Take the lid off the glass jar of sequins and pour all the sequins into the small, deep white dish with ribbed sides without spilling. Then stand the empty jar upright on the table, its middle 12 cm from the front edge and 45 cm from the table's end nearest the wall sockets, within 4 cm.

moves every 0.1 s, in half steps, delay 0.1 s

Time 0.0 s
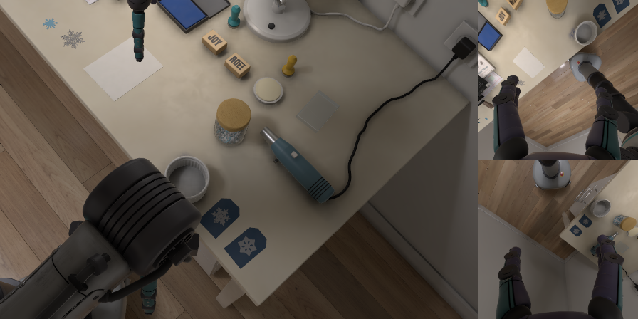C567 R493626267500600500505500600083t500450596i508549597m492549597e454597230 L482640351500600500495500400083t500550596i508451597m492451597e442585315

hold
R502508503505506504500 L512514497502494492500e509502492
R507520508512516512500 L531536498505486481500e521506485
R511526510516522516500 L547552497507482473500e523510488
R513530511516522516500 L552558497507480470500
R512530512516522516500 L552558497508478467500
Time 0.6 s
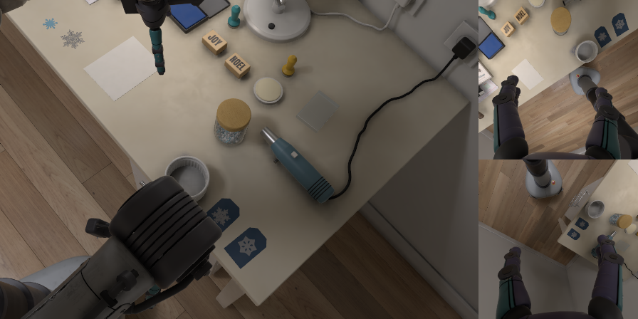C567 R495631269492599509517492598083t500450596i508549597m492549597e456600230 L490648351515599504506504400083t500550596i508451597m492451597e445586313

R510528513518524517500 L554558496508478467500
R512528512518524517500 L551560495508480467500
R512530512516522516500 L549562496507482465500
R512530512516522516500 L543564498506484464500
R510530513518522517500 L534566498508486463500
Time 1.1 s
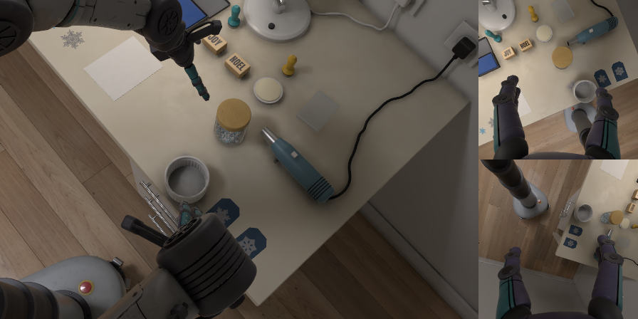C567 R498639273480594529541481589083t500450596i508549597m492549597e463606227 L505666350545588517527505404083t500550596i508451597m492451597e451591319

R510530513518524517500 L527568498509490464500
R510530513516524516500 L520570498508494463500
R512530512516522516500 L511570498509498460500
R512530512516522516500 L502570499509502460500
R511530510518524517500 L493570500510506462500e483614585
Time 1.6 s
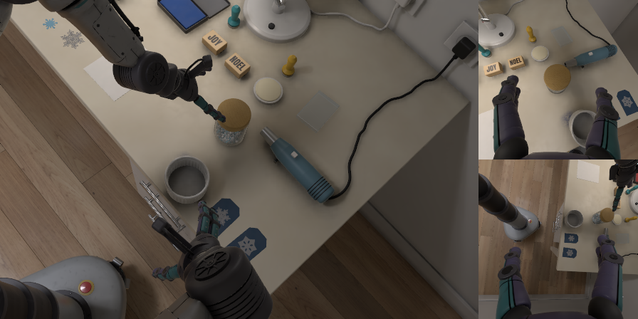C567 R500647276475585546560476577083t500450596i508549597m492549597e466611224 L510683349568569524532502405083t500550596i508451597m492451597e449605344

R511530510518524517500 L484568500508508463500e480614563
R509530511516522516500 L481566500508512463500e480610545
R510530513516522516500 L478566502510512462500e491602524
R510530513518522517500e508516493 L476566503511512463500e509584504
R511530510518522517500e513526483 L477564500510514466500
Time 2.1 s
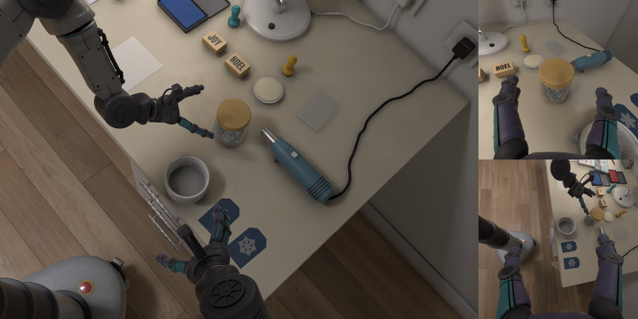C567 R503655280474572564578477558083t500450596i508549597m492549597e470617220 L506701349589540522524500403083t500550596i508451597m492451597e445634360

R507522508512518512500 L482550497504512476500
R504510502 L490526495501506490500
R501500502 L496506498501502497500
hold
hold
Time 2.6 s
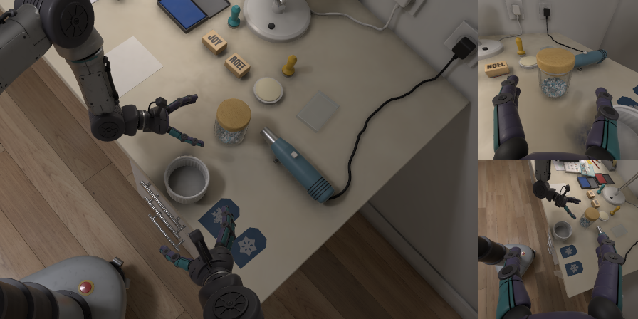C567 R505658281476566571585479548083t500450596i508549597m492549597e472621217 L503708349595525517518500402083t500550596i508451597m492451597e450645357

R501508502505506504500 L511510503
R505522509513516511500 L530526507
R509532511516522516500 L547536512
R512534512516522516500 L553538515
R509534511516522516500 L552532513
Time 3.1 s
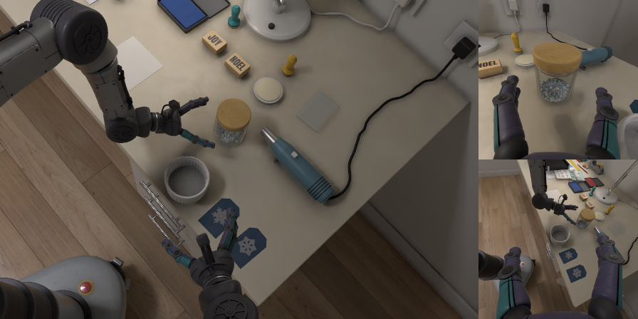C567 R506663283479557579592483536083t500450596i508549597m492549597e473624215 L510714351595526517518500402083t500550596i508451597m492451597e455649353

R509534511518522517500 L550522510
R510534513518524517500 L545514508
R510534513516524516500 L535508507
R505526509512518512500 L522504505
R502512503 L510502501
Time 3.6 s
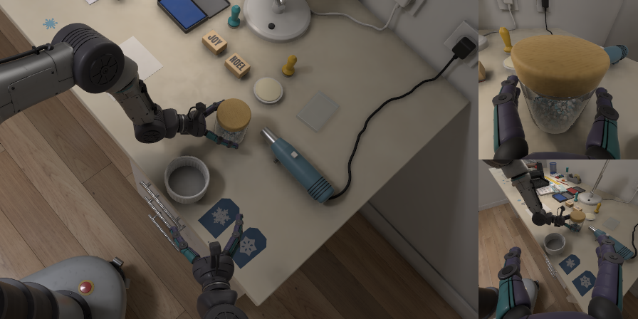C567 R509672287490541591599494513083t500450596i508549597m492549597e475636212 L522719354595526517518500402083t500550596i508451597m492451597e461656346

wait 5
R498498501
hold
hold
hold
Lt500496500i500504500m500504500
Lt500495500i500505500m500505500
Lt500495500i500505500m500505500
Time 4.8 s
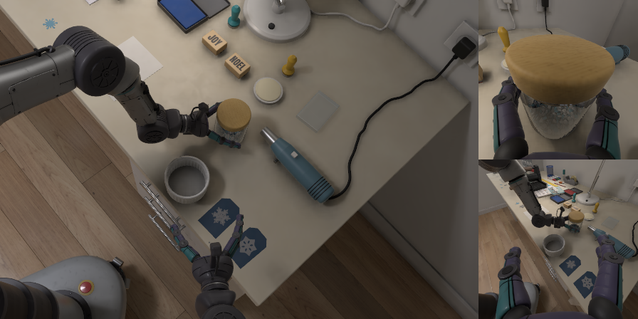C567 R509673287491541591599494513083t500450596i508549597m492549597e475636212 L523719354595526517518500402083t500548596i508453597m492453597e461656345

Lt500496500i500504500m500504500
Lt500496500i500504500m500504500
Li500504500m500504500
Lt500497500i500504500m500504500
Lt500497500i500504500m500504500
Li500504500m500504500
Lt500497500i500504500m500499500
Lt500499500i500501500m500501500
Lt500487501i500510501m500511501
Lt500473498i500521499m500522499
Lt500465494i500528497m500528497
R500500500503500501500 L498488497500502500500
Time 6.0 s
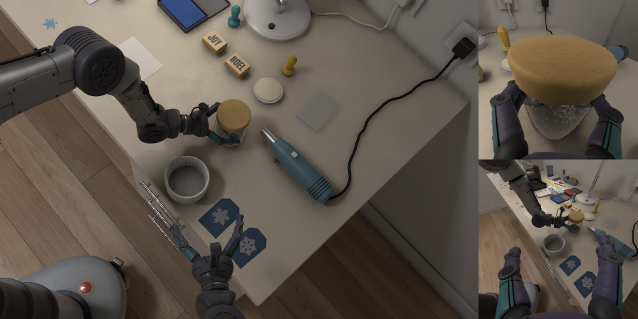C567 R509673287491541591599494513083t500450596i508549597m492549597e475636212 L523719354595526517518500402063t500538597i508463597m492463597e461656345

R500502500503502501500 L498470492500504500500t500465492i500529496m500529496
R500502500501502502500 L495450484500508500500
R500502500501502502500 L491434473500514500500
R501502502504504502500 L486436457500522500500
R501504502 L483450440500530500500
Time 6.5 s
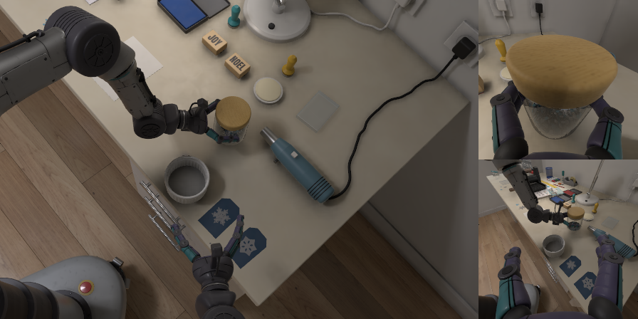C567 R509673287492539592599495511083t500450596i508549597m492549597e475637212 L521708349596526510510500400062t500537596i508464597m492463597e458645352

R501504502501502502500 L479464431499534498500
R501504502501502502500 L481474430499534498500
R498504501504504502500 L481480430500534500500
R498504501 L481480430500536500500
R500504500501502502500 L481480430500536500500
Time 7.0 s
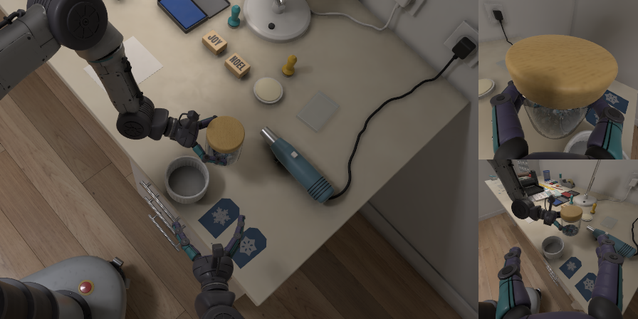C567 R510675288493537593600497508083t500450596i508549597m492549597e475639212 L517701332595526483483500402062t500537596i508464597m492463597e456640353

R501504502501502502500 L479480431500534500500
R501504502502504503500 L479480431500534500500
L481480430500534500500
R500502500504504502500 L482482436500532500500
R501504502 L485484444500528500500
